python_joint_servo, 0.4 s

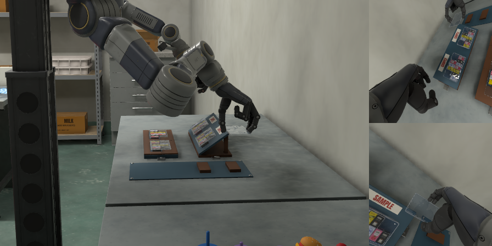R joints 39 56 -92 109 23 -85 67, 470 -86 94, 0 0 -100, 100 0 0, 58, tips 15 9 125, 24 82 125, 6 83 125, -10 41 59, -22 41 54. L joints 90 101 -113 113 112 -30 -30, 392 312 138, 0 0 -100, -81 59 0, 10, tips 18 -29 107, 17 -65 108, 7 -43 74, -10 -40 66, -22 -39 59. Torso joints 570. Base. Camera 191 -1601 407, 8 98 -19, 100 -8 0
right.servo_j([0.674, 0.976, -1.601, 1.905, 0.400, -1.483, 1.171])
right.gripper.move(0.058)
right.move_thumb(0.015, 0.009, 0.125)
right.move_index(0.024, 0.082, 0.125)
right.move_middle(0.006, 0.083, 0.125)
right.move_ring(-0.010, 0.041, 0.059)
right.move_little(-0.022, 0.041, 0.054)
left.servo_j([1.569, 1.770, -1.980, 1.971, 1.949, -0.519, -0.526])
left.gripper.move(0.010)
left.move_thumb(0.018, -0.029, 0.107)
left.move_index(0.017, -0.065, 0.108)
left.move_middle(0.007, -0.043, 0.074)
left.move_ring(-0.010, -0.040, 0.066)
left.move_little(-0.022, -0.039, 0.059)
torso.move(0.570)
base.move(0.000, 0.000, 0.000)

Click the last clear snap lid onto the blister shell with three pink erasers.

right.servo_j([0.323, 0.970, -1.520, 1.845, 0.353, -1.655, 1.356])
right.gripper.move(0.043)
right.move_thumb(0.015, 0.015, 0.125)
right.move_index(0.023, 0.079, 0.125)
right.move_middle(0.006, 0.081, 0.125)
right.move_ring(-0.011, 0.041, 0.059)
right.move_little(-0.021, 0.041, 0.054)
left.servo_j([1.613, 1.742, -1.945, 1.931, 1.996, -0.584, -0.615])
left.move_middle(0.007, -0.043, 0.075)
left.move_little(-0.021, -0.038, 0.059)
